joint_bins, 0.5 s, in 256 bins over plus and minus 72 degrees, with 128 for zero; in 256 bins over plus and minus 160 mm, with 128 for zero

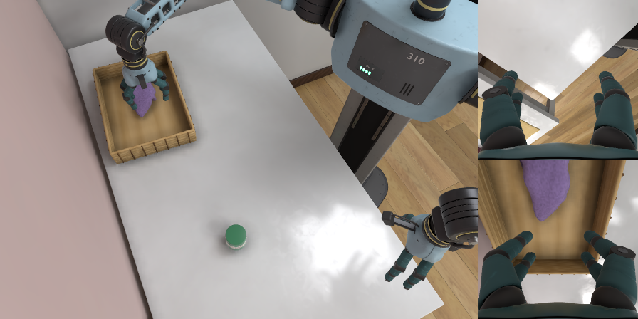R joints 111 82 -115 87 -87 86 36, 441 -510 115, 0 -1 -100, -86 52 0, 72, tips 19 -44 131, 19 44 131, -19 44 131, -19 -44 131. L joints 124 63 -120 121 103 -83 69, 405 240 161, 0 0 -100, -97 -26 0, 112, tips 19 66 132, 19 -66 131, -19 -66 131, -19 66 131. Torso joints 634. Base. Camera 764 81 886, -37 -30 -88, -63 78 0

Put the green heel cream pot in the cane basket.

127 101 125 137 135 120 160 143 128 129 128 128 122 128 128 122 128 128 134 128 128 128 128 128 128 128 128 255 128 128 128 128 128 128 128 128 128 128 128 128 128 128 128 128
